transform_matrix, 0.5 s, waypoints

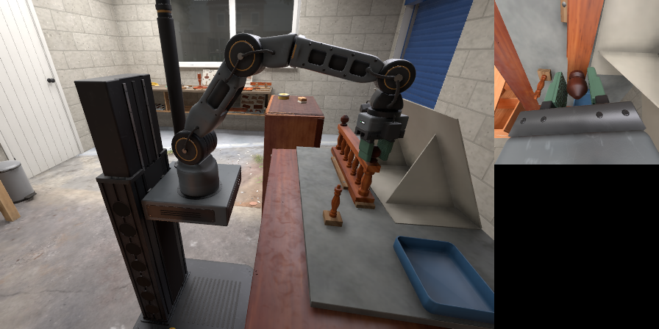R 570 -93 163, 1 0 -100, 97 25 1, 36. Base. Camera 316 -665 398, -11 89 -44, 99 13 0
matrix: -0.251 0.968 0.015 0.570 0.968 0.251 -0.003 -0.093 -0.006 0.013 -1.000 0.163; gripper: 0.036
base: 0.000 0.000 0.000

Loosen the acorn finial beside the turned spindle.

matrix: 0.249 0.968 0.014 0.570 0.968 -0.249 -0.007 -0.094 -0.004 0.015 -1.000 0.163; gripper: 0.000
